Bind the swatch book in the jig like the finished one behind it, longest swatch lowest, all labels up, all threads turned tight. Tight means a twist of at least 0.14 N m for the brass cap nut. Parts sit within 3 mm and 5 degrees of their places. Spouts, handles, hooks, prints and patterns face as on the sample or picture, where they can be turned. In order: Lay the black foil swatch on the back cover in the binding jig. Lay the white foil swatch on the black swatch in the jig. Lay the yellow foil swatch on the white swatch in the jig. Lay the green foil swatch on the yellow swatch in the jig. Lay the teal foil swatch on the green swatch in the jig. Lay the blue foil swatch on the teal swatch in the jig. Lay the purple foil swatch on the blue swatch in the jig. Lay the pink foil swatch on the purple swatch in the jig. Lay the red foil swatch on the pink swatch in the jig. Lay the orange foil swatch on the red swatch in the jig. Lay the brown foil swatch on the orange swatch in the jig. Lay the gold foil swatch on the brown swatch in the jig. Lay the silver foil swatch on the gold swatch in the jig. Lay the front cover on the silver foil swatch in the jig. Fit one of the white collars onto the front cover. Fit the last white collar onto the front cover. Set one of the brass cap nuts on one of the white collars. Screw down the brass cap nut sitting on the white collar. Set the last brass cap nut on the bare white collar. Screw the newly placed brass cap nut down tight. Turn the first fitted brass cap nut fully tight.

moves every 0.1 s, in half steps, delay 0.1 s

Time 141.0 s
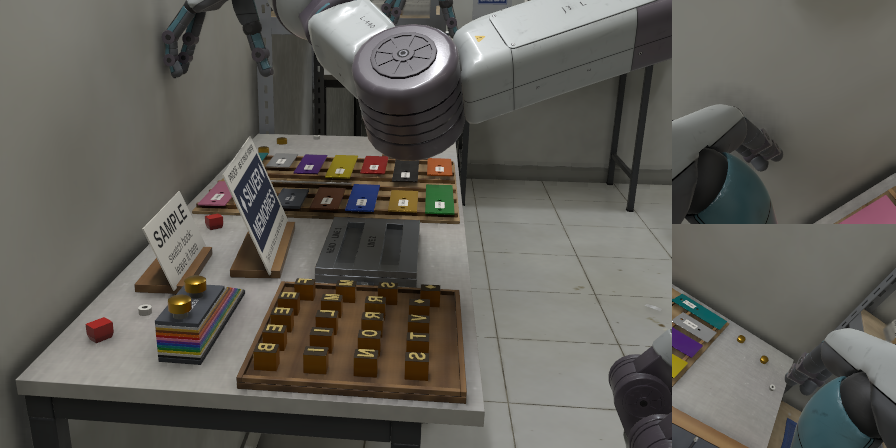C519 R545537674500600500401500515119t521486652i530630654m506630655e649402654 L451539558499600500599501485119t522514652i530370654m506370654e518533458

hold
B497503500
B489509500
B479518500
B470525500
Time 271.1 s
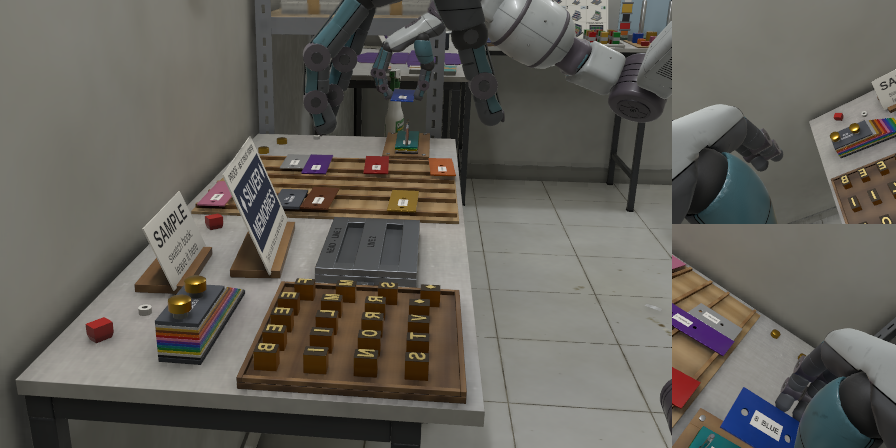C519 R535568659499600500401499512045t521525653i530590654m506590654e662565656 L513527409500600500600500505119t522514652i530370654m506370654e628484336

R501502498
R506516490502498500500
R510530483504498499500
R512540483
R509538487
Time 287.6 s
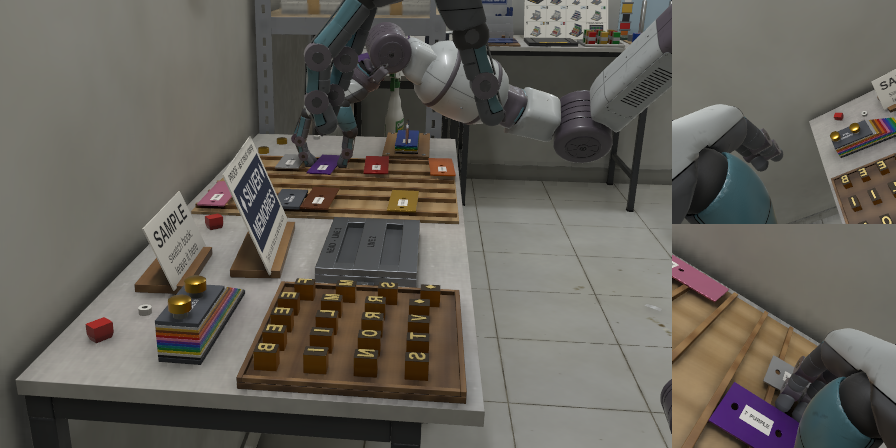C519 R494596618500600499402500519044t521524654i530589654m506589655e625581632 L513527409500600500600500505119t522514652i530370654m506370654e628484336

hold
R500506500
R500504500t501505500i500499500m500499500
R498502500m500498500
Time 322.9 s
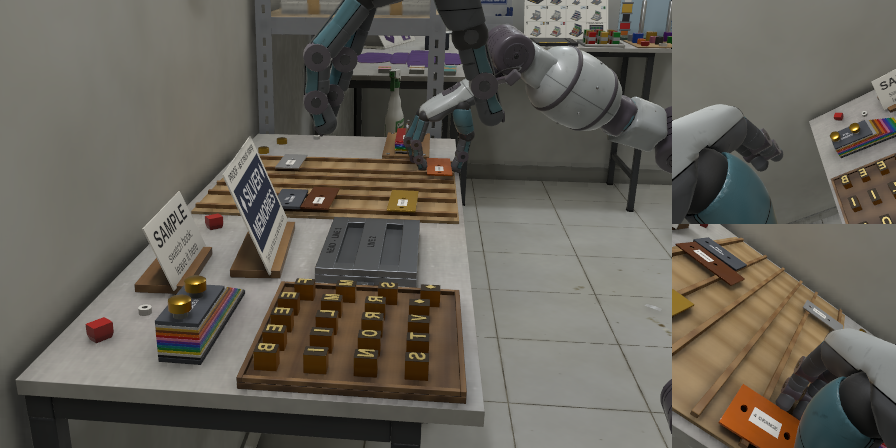C519 R551596613499600500400499507045t521525653i530591655m506591654e679587633 L513527409500600500600500505119t522514652i530370654m506370654e628484336

R500488502
R500472500
R500450500
R499432504
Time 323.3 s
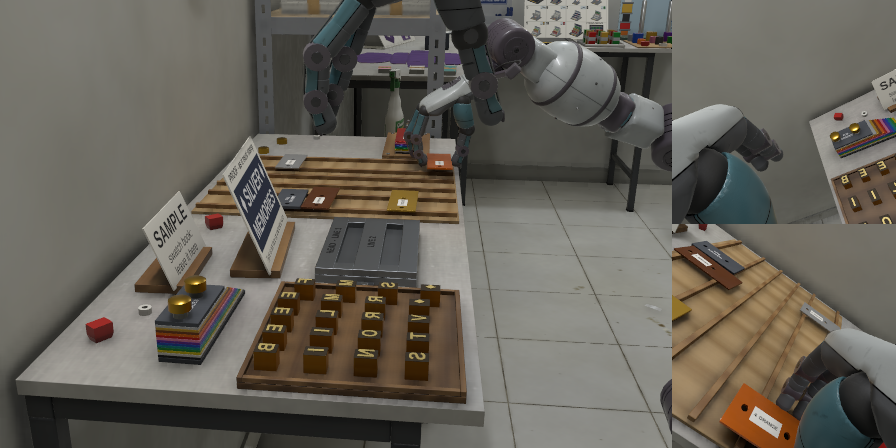C519 R551592613499600500400499508045t521525653i529591655m506591654e677587634 L513527409500600500600500505119t522514652i530370654m506370654e628484336

R495420520
R489418538500502500500e453472534
R481428558500504500500
R475444574
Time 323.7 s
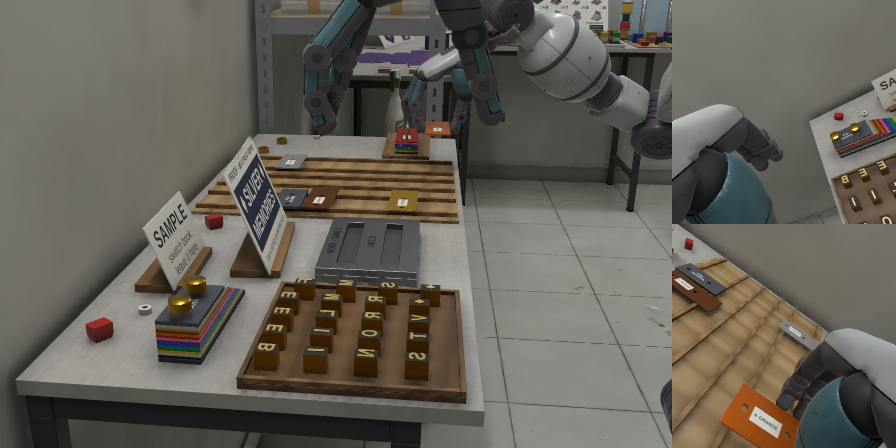C519 R549575619499600500400499508045t521525653i529591655m506591654e669582641 L513527409500600500600500505119t522514652i530370654m506370654e628484336

R472462587500502500500
R469476594500504500500
R467490594
R467496594500504500500e485482514
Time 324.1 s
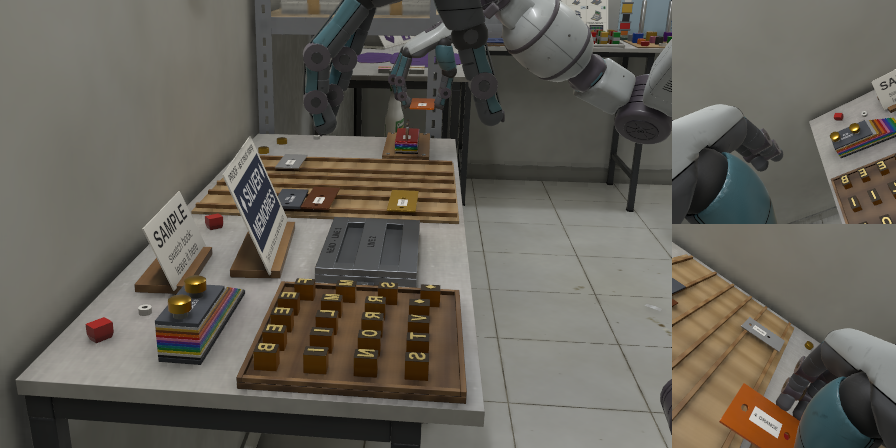C519 R542568637499600500401499511045t521525653i529591655m506591654e664575648 L513527409500600500600500505119t522514652i530370654m506370654e628484336

R472502587e486486512
R475502576e488486511
R481502558
R487498540
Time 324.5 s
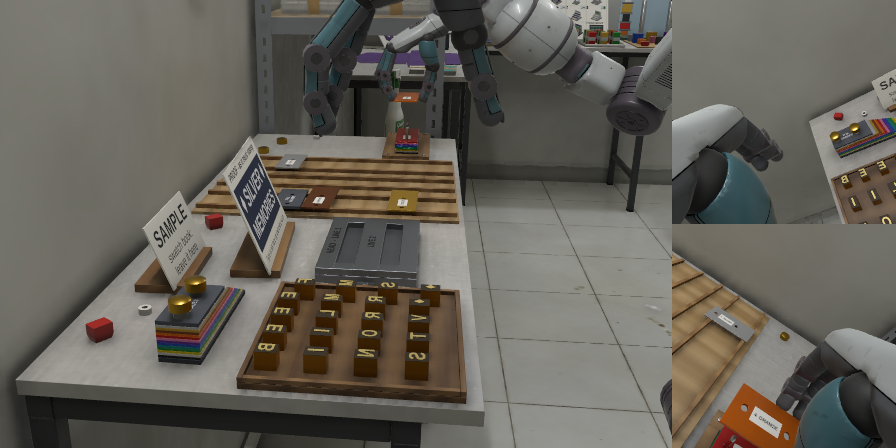C519 R537568655500600499401500512045t521525653i529591655m506591654e660571651 L513527409500600500600500505119t522514652i530370654m506370654e628484336

R495502520
hold
R500500500
hold
R500502498502500501500
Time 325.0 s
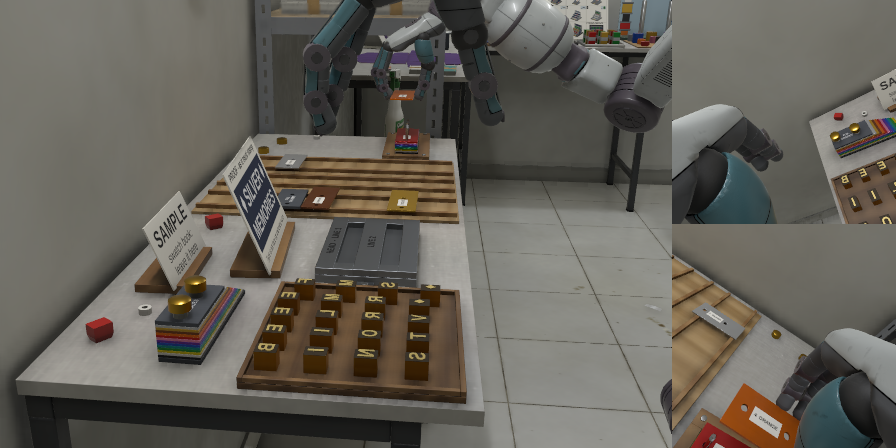C519 R536568659499600500401499512045t521525653i529591655m506591654e659569652 L513527409500600500600500505119t522514652i530370654m506370654e628484336

R506518492504498501500
R513536486506496501500
R514544488506496501500
R510540491
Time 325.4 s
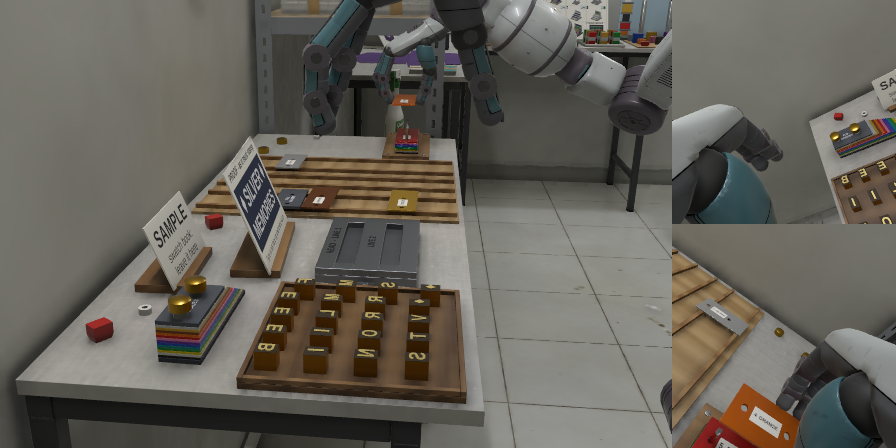C519 R537572658499600503401498511045t521525653i529591655m506591654e662571651 L513527409500600500600500505119t522514652i530370654m506370654e628484336

R505532495
R501526498
R500518500
R500512500
